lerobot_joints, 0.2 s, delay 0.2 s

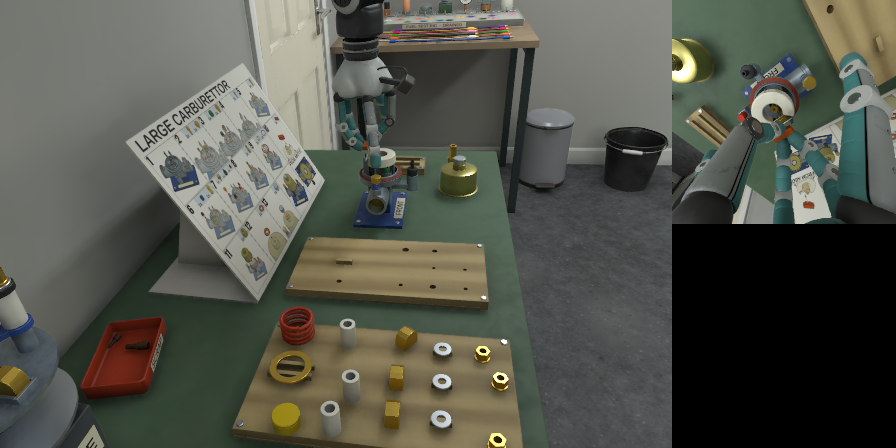R joints 15 43 76 1 61 -32, 681 -164 143, -1 1 -100, 96 29 0, 9, tips 0 -11 146, 94 -31 143, 8 10 147, -8 10 146, -93 -30 143. Torso joints 704. Base. Camera 298 615 492, 44 -74 -51, -88 -47 -7
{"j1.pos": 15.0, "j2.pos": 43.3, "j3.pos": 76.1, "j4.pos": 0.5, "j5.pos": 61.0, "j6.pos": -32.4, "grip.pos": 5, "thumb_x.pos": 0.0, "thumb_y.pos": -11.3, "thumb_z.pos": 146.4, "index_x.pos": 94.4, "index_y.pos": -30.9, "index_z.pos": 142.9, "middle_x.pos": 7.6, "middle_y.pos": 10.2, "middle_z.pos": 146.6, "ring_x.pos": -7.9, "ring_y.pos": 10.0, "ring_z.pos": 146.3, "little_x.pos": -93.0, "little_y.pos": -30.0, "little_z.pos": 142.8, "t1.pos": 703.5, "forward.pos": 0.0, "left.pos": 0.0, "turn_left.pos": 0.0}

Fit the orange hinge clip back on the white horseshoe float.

{"j1.pos": 14.9, "j2.pos": 43.5, "j3.pos": 76.9, "j4.pos": 0.2, "j5.pos": 59.5, "j6.pos": -32.1, "grip.pos": 0, "thumb_x.pos": 0.0, "thumb_y.pos": -0.3, "thumb_z.pos": 140.4, "index_x.pos": 95.4, "index_y.pos": -30.9, "index_z.pos": 141.9, "middle_x.pos": 3.6, "middle_y.pos": 1.2, "middle_z.pos": 141.6, "ring_x.pos": -4.9, "ring_y.pos": 3.0, "ring_z.pos": 142.3, "little_x.pos": -95.0, "little_y.pos": -31.1, "little_z.pos": 141.8, "t1.pos": 703.5, "forward.pos": 0.1, "left.pos": -0.1, "turn_left.pos": 0.0}
